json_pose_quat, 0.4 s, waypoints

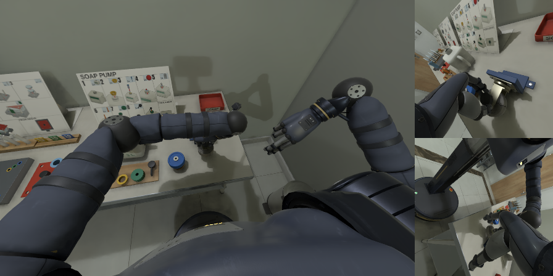R 312 -341 1004, 31 14 -94, -41 91 0, 96, tips 15 -12 123, 24 105 124, 6 106 125, -10 40 66, -21 39 60. L 439 -104 907, 1 -1 -100, -62 -78 0, 24, tips 15 -26 124, 24 -65 125, 6 -65 125, -10 -43 56, -22 -41 51. Base. Head -16 55. Camera 119 -21 1416, 55 -16 -82, -27 -96 0
{"right": {"position": [0.312, -0.341, 1.004], "rotation": [0.171, -0.205, 0.963, 0.036], "gripper": 0.096, "thumb": [0.015, -0.012, 0.123], "index": [0.024, 0.105, 0.124], "middle": [0.006, 0.106, 0.125], "ring": [-0.010, 0.040, 0.066], "little": [-0.021, 0.039, 0.060]}, "left": {"position": [0.439, -0.104, 0.907], "rotation": [0.002, 0.944, -0.331, 0.004], "gripper": 0.024, "thumb": [0.015, -0.026, 0.124], "index": [0.024, -0.065, 0.125], "middle": [0.006, -0.065, 0.125], "ring": [-0.010, -0.043, 0.056], "little": [-0.022, -0.041, 0.051]}, "base": [0.000, 0.000, 0.000], "head": [-0.276, 0.961]}

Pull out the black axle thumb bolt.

{"right": {"position": [0.317, -0.329, 1.000], "rotation": [0.171, -0.197, 0.965, 0.035], "thumb": [0.015, -0.007, 0.124], "index": [0.024, 0.101, 0.125], "middle": [0.006, 0.101, 0.125]}, "left": {"position": [0.439, -0.104, 0.916], "rotation": [-0.002, 0.950, -0.312, 0.000], "gripper": 0.009, "thumb": [0.019, -0.044, 0.120], "index": [0.023, -0.057, 0.123], "middle": [0.006, -0.058, 0.122], "little": [-0.021, -0.041, 0.052]}}
